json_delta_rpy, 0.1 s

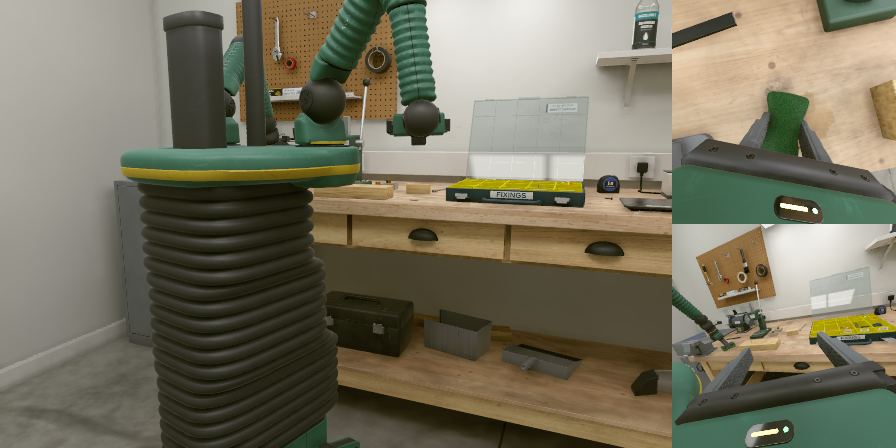R 253 -339 892, 85 52 -7, 52 -85 2, 110. L 557 419 678, 36 3 -93, -19 -98 -10, 48. Base. Camera -861 -967 879, 77 61 -17, 62 -78 -1

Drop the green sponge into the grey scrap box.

{"left": {"position": {"x": -2.6, "y": -12.7, "z": -0.1}, "grip": 0.42}}
